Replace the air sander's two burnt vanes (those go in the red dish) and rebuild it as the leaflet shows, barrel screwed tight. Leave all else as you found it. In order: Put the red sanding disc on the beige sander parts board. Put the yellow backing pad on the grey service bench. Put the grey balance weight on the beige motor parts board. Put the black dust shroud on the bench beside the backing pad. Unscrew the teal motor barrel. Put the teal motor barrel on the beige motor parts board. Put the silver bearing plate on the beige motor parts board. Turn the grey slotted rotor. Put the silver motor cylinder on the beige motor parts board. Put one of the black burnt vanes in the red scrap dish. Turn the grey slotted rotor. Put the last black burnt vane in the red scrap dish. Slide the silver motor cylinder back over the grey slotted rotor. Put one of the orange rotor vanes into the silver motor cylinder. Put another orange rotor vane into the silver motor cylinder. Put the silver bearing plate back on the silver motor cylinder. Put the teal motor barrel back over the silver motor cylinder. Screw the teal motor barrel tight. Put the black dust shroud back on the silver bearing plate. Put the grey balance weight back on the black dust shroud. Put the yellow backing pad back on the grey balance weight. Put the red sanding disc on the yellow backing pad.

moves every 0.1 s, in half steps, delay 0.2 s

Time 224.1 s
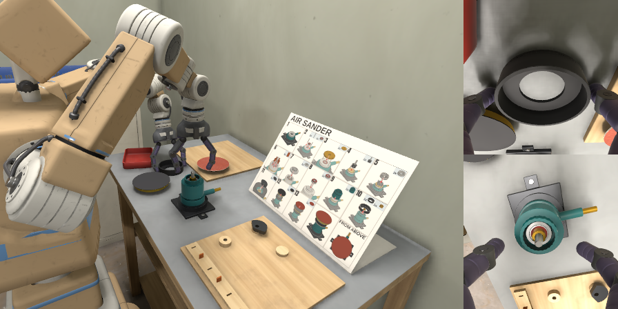C524 R472597443500600500599500511076t500453646i500546646e463509384 L443626500519594472583500556101t500560646i500443647e377548526

R500504496498616499500 L499476497t500499500
R499506497500616500500 L500454496
R497508496500618500500 L499426493
R498510495500616500500 L498408486e498448486
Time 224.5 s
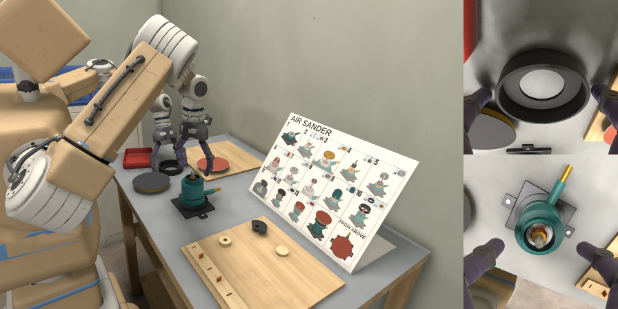C524 R472598442500600500565500424076t500453646i500546646e468514385 L443622500519594472583500556106t500561646i500439647e376545525

R497512496500618500500 L498400470
R499512497500616500500 L498408452e505444478
R499514497498616499500e508518511 L498430436e508450477
R500516496498616499500e504512509 L497454424e513468480
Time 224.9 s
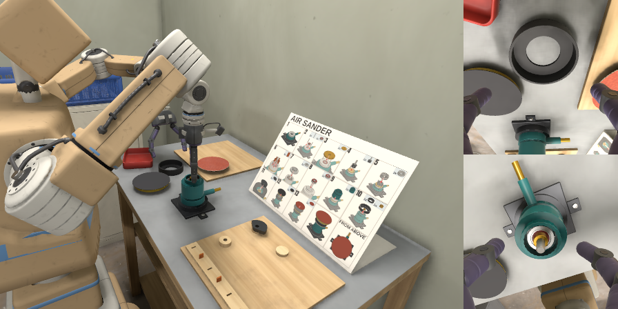C524 R472600442500600501495501400076t500453646i500546646e473519387 L443605496520594472583499556105t500561646i500439647e375534522

R497516496500614500500e505512507 L496476435e516486486
R497516496500616500500e504512505 L498490452
R499514497500616500500e506514505 L500496475
R499514497500616500500e509516505
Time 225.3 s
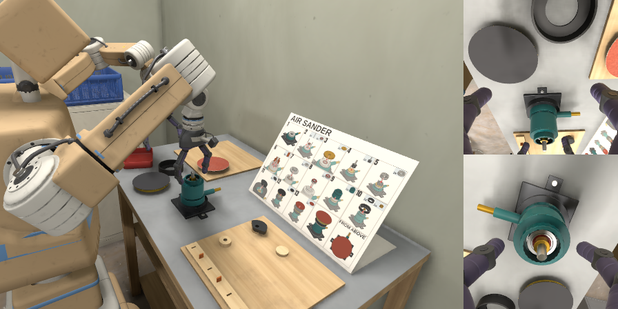C524 R472604442500600500420500440076t500453646i500546646e474522388 L442596482519594472583500556105t500561646i500439647e377529519

R499514497500616500500e509516505
R497514496500616500500e504510505
R499512497500618500500e505512503
R499510497500614500500e505512503
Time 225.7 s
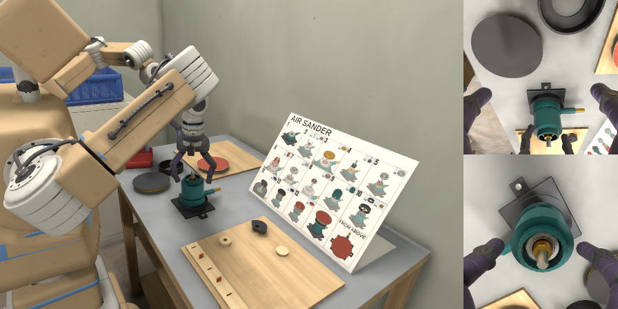C524 R472608442500600500402500522076t500453646i500546646e475524389 L443596480519594472583500556105t500561646i500439647e378529519

R499508497500618500500e504508502
R499506497500618500500e504508502
R497504496500618500500e504508500
R500502496500612500500e502506501
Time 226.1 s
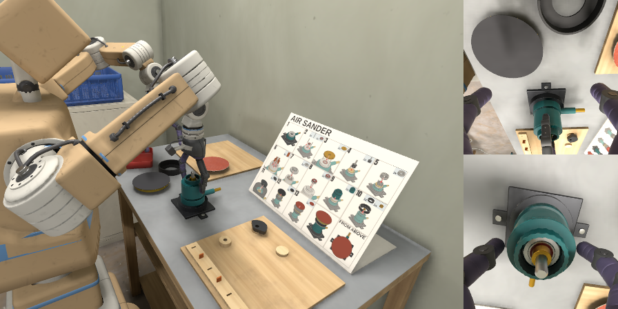C524 R472610442500600500454500589076t500453646i500546646e476526389 L443596480519594472583500556105t500561646i500439647e378529519

R500500496500592500500e499502502
R499498497500564500500
R499498497500540500500
R499498497500522500500
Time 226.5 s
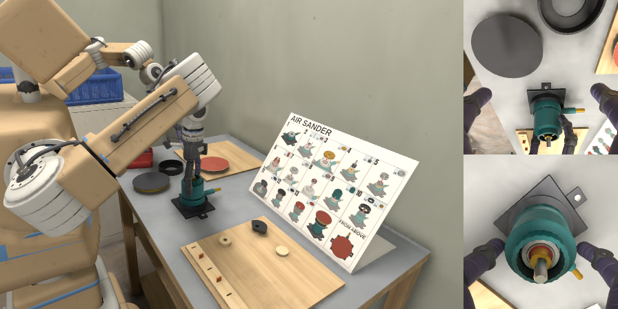C524 R472611442500600500530500595076t500453646i500546646e476526389 L443596480519594472583500556105t500561646i500439647e377529519

hold
hold
R497498496502500501500
hold
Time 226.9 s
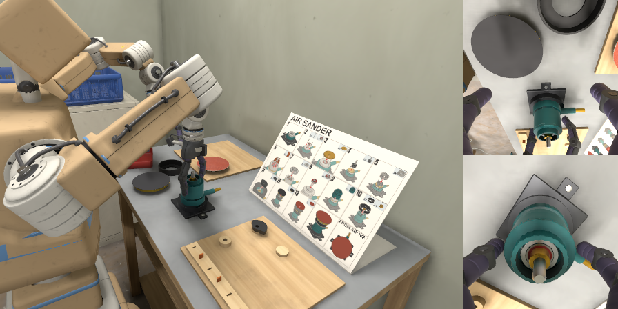C524 R472611442500600500539501592076t500453646i500546646e477527389 L443596480519594472583500556105t500561646i500439647e377529519

hold
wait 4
R497498496
hold
hold
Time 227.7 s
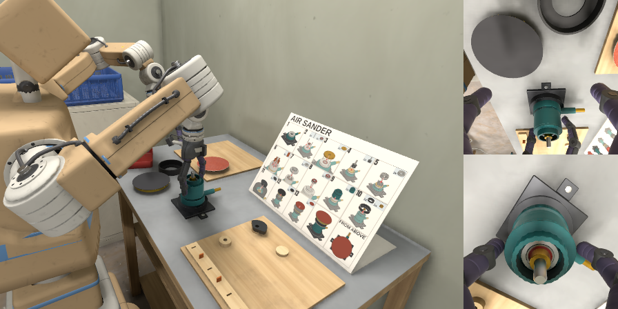C524 R472611442499600500539500592076t500453646i500546646e477527389 L443596480519594472583500556105t500561646i500439647e377529519

hold
R499498497500520500500
R499498497500536500500t500505500i500495500
R499498497500526500500
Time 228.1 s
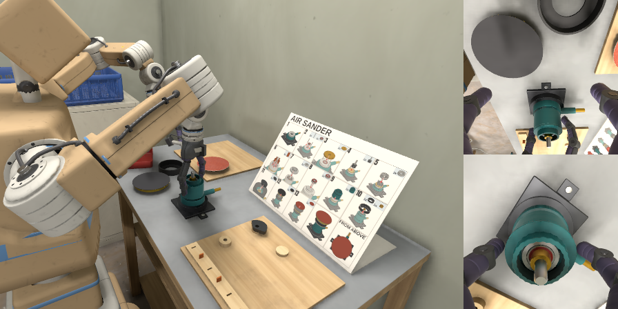C524 R471611442499600500548500588076t500453646i500546646e477528389 L443596480519594472583500556105t500561646i500439647e377529519

Rt500505500i500495500
R499496497501502498500t500505500i500495500
Rt500505500i500495500
R500498496500500500500t500499500i500495500
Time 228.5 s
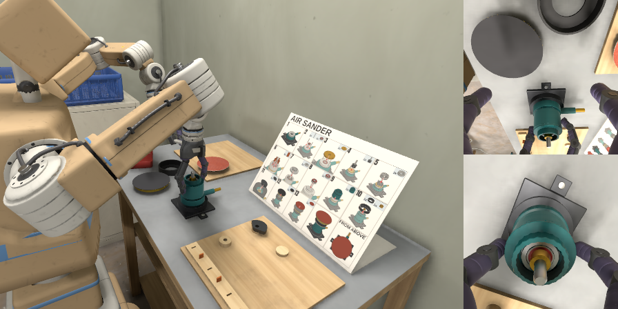C524 R471611442500600500555500584066t500458646i500541646e478528389 L443596480519594472583500556105t500561646i500439647e377529519

Rt500508499i500488499
R499498497t500525495i500465491
Rt500540487i500447477
Rt500543484i500443472
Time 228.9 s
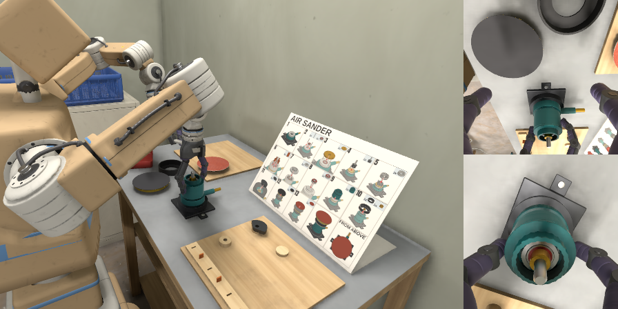C524 R471611442500600500555500584062t500460646i500538646e478528389 L443596481519594472583500556105t500561646i500439647e377529519

R499496497500492500500t500544483i500442471
R499496497500452500500
R499496497500410500500t500542484e487480500
R499496497500388500500
R499496497500384500500
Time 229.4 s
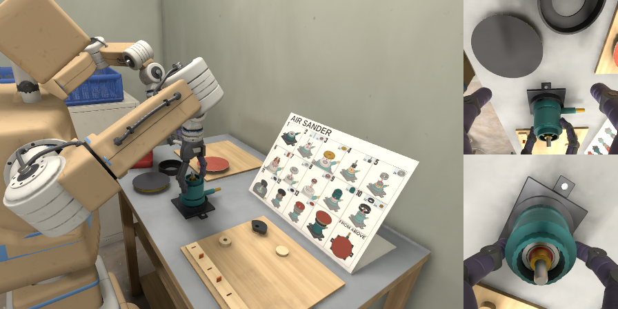C524 R471611442500600500534500594060t500462645i500538646e477526389 L442596480519594472583500556105t500561646i500439647e377529519

R499496497502382501500
R499496497502382501500e480478499
R499496497500382500500
R499496497501384498500
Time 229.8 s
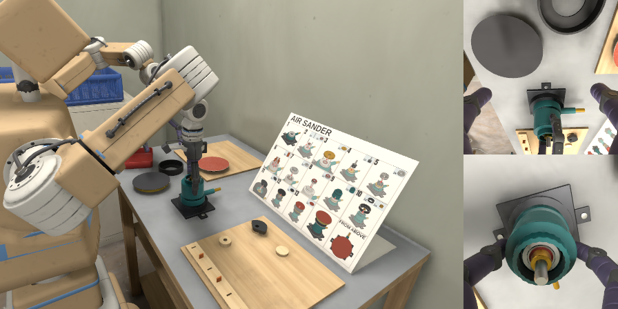C524 R471611442499600500452499587060t500462645i500538646e474522388 L443596480519594472583500556105t500561646i500439647e377529519

R499496497501386498500
R499496497500384500500
R499496497500386500500
R499496497502384501500e497498501
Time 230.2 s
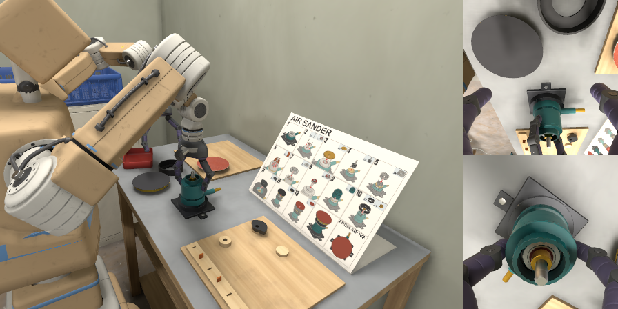C524 R471611442500600500401500510060t500462645i500539646e469518388 L443596480519594472583500556105t500561646i500439647e377529519

R499496497502388501500e506504501
R499496497500386500500e504504502
R499496497501384498500
R500496496501384498500e499502502
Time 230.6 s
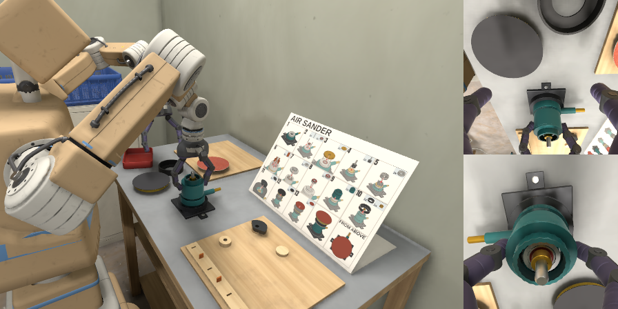C524 R471611442499600500421499439060t500462645i500539646e469517388 L443596480519594472583500556105t500561646i500439647e378529519

R500496496500386500500e506508501
R500496496500384500500e504506502
R500496496502386501500e500500500
R500496496502386501500e499500502
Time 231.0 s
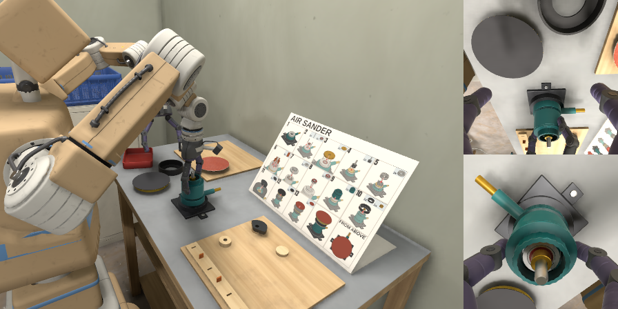C524 R471611442500600500495500400060t500462645i500539646e469517388 L442596481519594472583500556105t500561646i500439647e378529519

R500496496500384500500e499502502
R499496497501384498500e501504503
R500496496502386501500e502502501
R500496496502386501500e502502501
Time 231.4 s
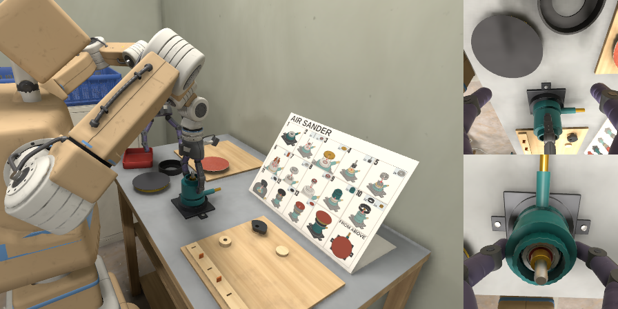C524 R471611442500600499572500431060t500462645i500539646e468517388 L442596481519594472583500556105t500561646i500439647e378529519

R501496498500384500500e499502502
R501496498500392500500t500533490i500453482
R499496497502434501500t500512498i500482497
R499496497502474501500t500499500i500501500
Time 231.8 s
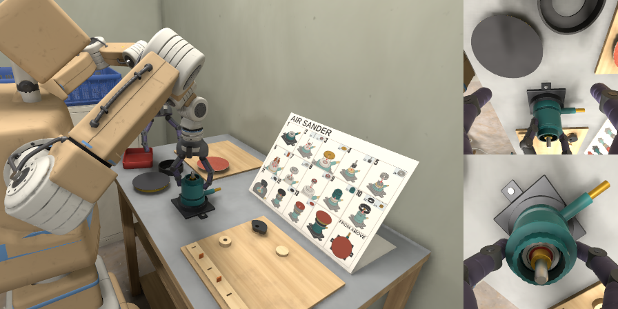C524 R471611442500600500600500508060t500462645i500538646e468516388 L442596480519594472583500556105t500561646i500439647e378529519

Rt500497500i500503500
Rt500495500i500504500
Rt500494500i500506500
hold
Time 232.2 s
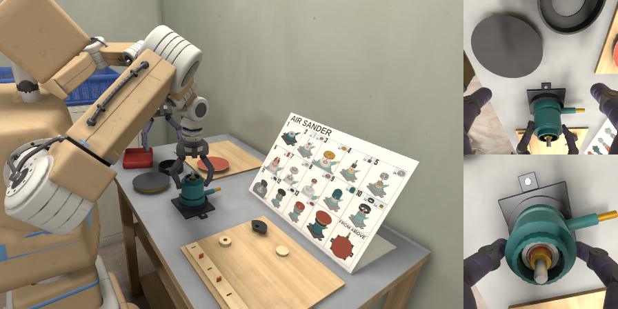C524 R471611442500600500596500528066t500458645i500541646e467516388 L443596480519594472583500556105t500561646i500439647e378529519

Rt500498500i500503500
hold
hold
R499498497500550500500
R499498497500600500500
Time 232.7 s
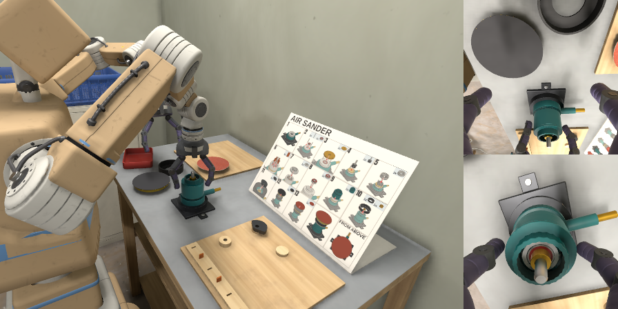C524 R471611442500600500596500528076t500454645i500546646e467516388 L443596480519594472583500556105t500561646i500439647e378529519

R502498496500618500500
R500498496500620500500
R497498496500622500500
R499498497498620499500
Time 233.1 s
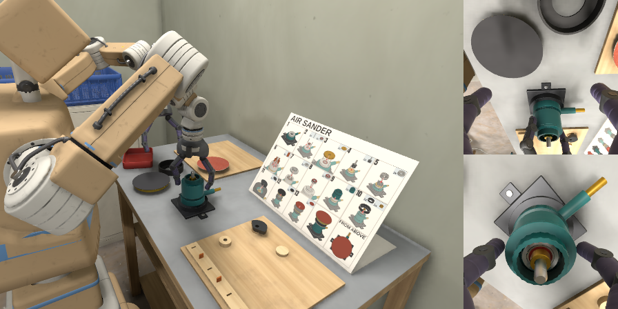C524 R472611442499600500591501459076t500454645i500546646e472520388 L443596480519594472583500556105t500561646i500439647e378529519

R499498497498622499500
R499498497500618500500
R497498496500620500500
R497498496500622500500e504512505
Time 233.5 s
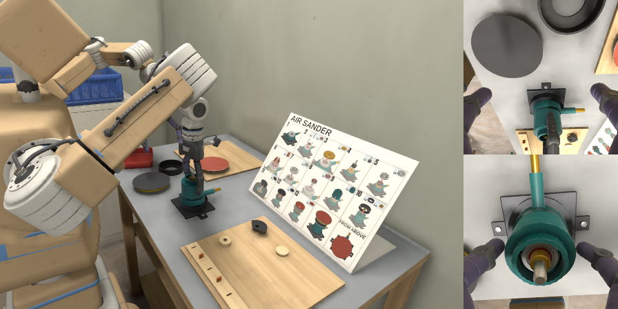C524 R471611442500600500526500403076t500454645i500546646e476525388 L443596481519594472583500556105t500561646i500439647e377529519

R499498497500618500500e496500503
R499498497500622500500e498502504
R500498496500622500500e500504504
R500498496499620502500e498502504
